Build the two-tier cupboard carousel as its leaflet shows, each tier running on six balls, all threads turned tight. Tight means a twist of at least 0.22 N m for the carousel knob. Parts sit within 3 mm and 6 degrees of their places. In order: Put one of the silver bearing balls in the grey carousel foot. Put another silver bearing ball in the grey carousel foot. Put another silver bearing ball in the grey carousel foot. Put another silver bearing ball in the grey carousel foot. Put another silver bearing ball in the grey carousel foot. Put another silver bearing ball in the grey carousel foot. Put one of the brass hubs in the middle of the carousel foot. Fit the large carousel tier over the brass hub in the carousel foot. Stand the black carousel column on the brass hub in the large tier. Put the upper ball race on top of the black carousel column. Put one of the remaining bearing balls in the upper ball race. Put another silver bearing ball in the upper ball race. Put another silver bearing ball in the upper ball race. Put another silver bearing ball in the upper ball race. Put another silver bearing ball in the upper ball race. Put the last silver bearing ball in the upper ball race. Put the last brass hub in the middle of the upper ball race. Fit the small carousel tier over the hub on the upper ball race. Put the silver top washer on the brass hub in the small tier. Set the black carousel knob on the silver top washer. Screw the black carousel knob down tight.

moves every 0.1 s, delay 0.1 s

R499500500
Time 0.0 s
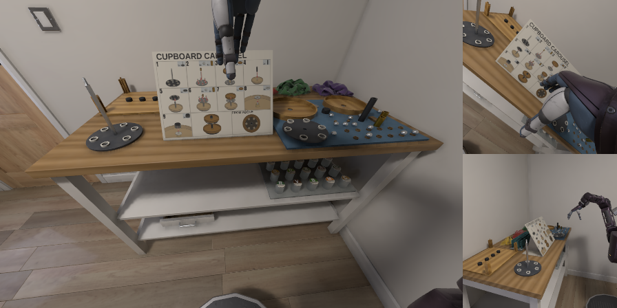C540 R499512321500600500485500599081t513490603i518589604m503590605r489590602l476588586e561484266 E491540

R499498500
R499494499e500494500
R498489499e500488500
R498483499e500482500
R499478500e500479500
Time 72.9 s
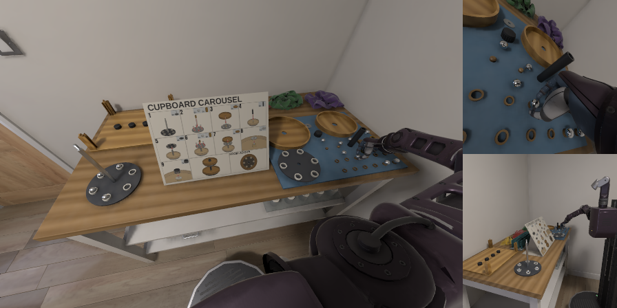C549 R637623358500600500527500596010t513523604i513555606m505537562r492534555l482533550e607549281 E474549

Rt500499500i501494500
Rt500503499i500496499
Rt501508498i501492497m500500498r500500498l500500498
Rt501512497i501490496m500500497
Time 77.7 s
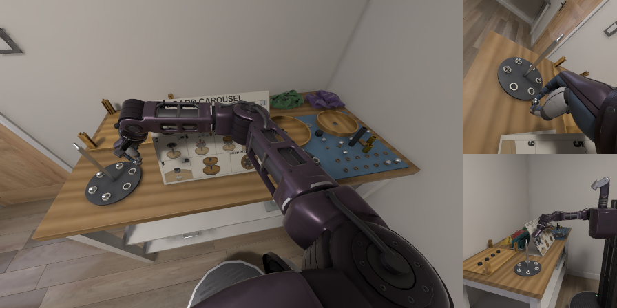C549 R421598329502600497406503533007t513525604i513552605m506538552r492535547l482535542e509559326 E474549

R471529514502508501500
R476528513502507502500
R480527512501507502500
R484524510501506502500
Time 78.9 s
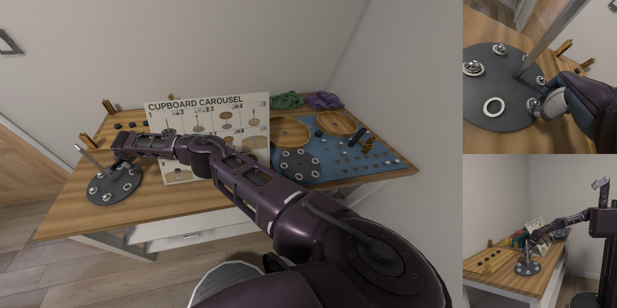C549 R402623339500600500413500549011t513523605i513554606m506538552r492535547l482535542e487570311 E474549

R500499499t500499500m500499507r500499505
Rm500499506r500499503
Rm500500505r500500502l501498503
R501499499m500500504r500500502l501499503
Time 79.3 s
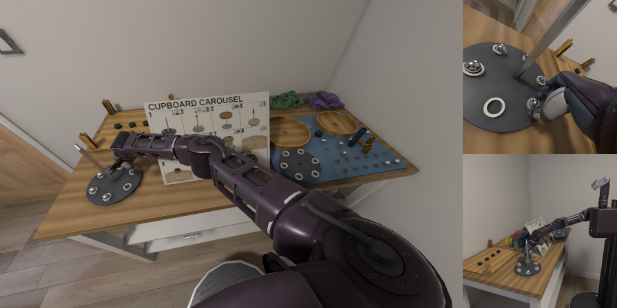C549 R402623339500600500413500549015t513520605i513559606m506536559r492534551l482534546e487570311 E474549

R502499499m500500502l501499503
Rt499500500
Rm500501501r500500502
hold
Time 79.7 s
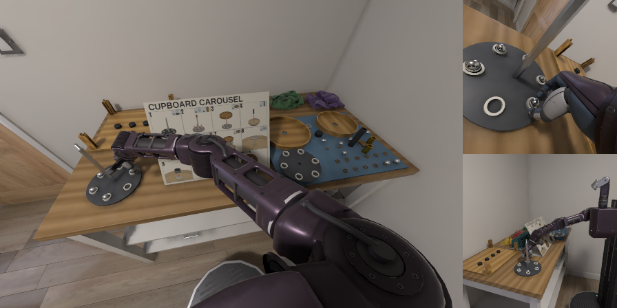C549 R403623339500600500413500549015t513520605i513559606m506536562r492534553l482532549e488570311 E474549

hold
R502488497
R505475494501499501500
R514462490501497502500
R523456484501494503500
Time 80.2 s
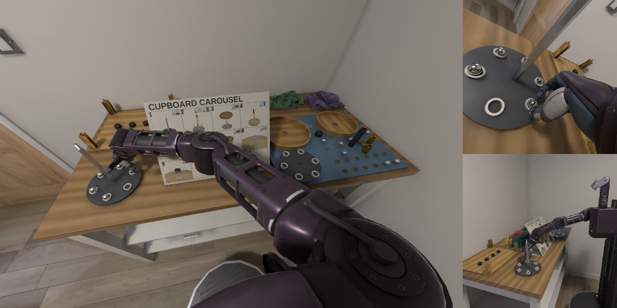C549 R403618338500600500413500549015t512520605i513559606m506537563r492534555l483532550e490568314 E474549

R532454481501494503500
R537456481501494504500
R543459482500495504500e547483521
R547464484499497503500e551482518
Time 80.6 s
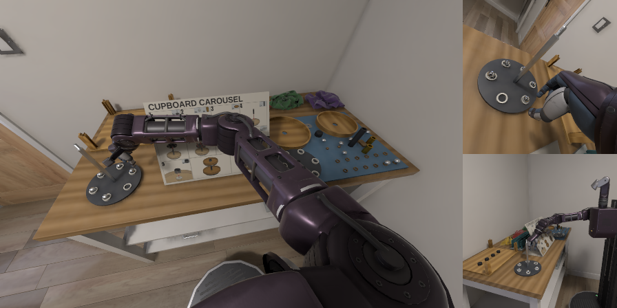C549 R416599331493600503409493541015t512520605i513559606m506537563r492534555l483532550e510560326 E474549

R552470489498499503500
R555476493497502503500
R558481498495505502500
R559487502494507501500
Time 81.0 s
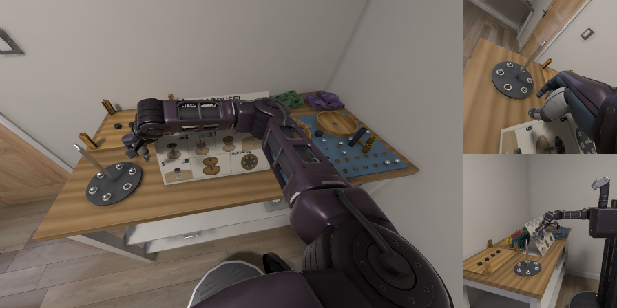C549 R434588327489599501409489541015t512520605i513559606m506537563r492534555l483532550e527557330 E474549

R560493506493509500500
R560496509493511500500
R560499511493512500500e560496487
R560501512492513499500
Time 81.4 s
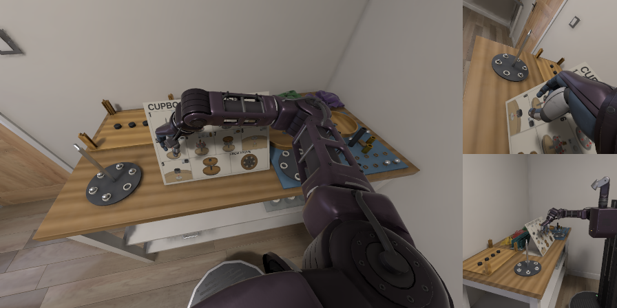C549 R458585330486599495415491552015t512520605i513559606m506537563r492534555l483532550e550556329 E474549

R559503512492514498500
R559504512493514498500
R559505512494514497500
R559505513495515497500
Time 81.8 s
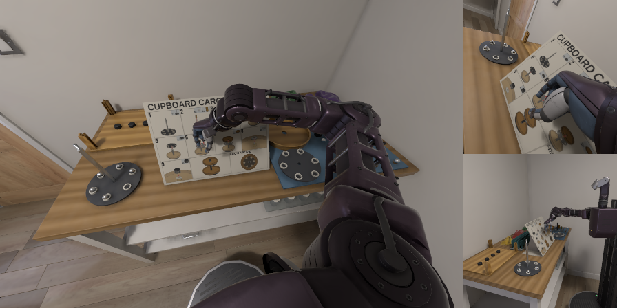C549 R482586335486598487426498568015t512520605i513559606m506537563r492534555l483532550e572555321 E474549

R558506512495515497500
R558506511496515497500
R559505510497515496500
R559504509498515496500
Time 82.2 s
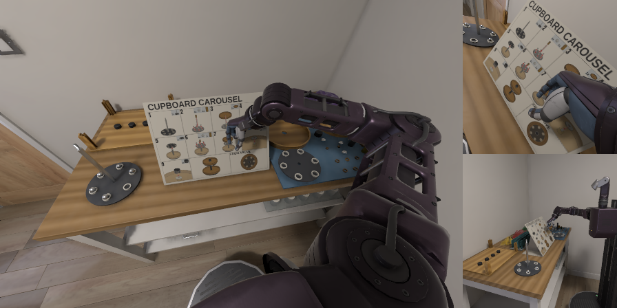C549 R509588340486598484444506583015t512520605i513559606m506537563r492534555l483532550e593553304 E474549

R560504507498516496500
R559504506499516496500
R559504505500516495500
R559503504501516495500
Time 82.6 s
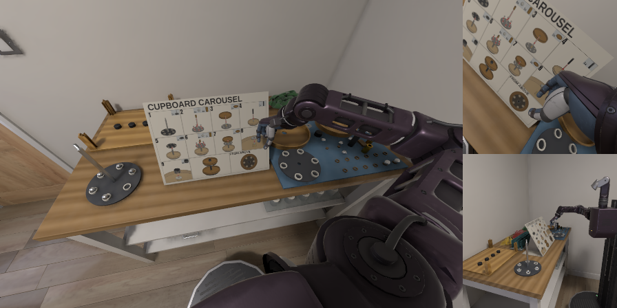C549 R530590343487598484461510592015t512520605i513559606m506537563r492534555l483532550e601550292 E474549

R559503503501516496500e516492462
R559503503502516496500e513495464
R560504502502517496500
R559504501502517496500
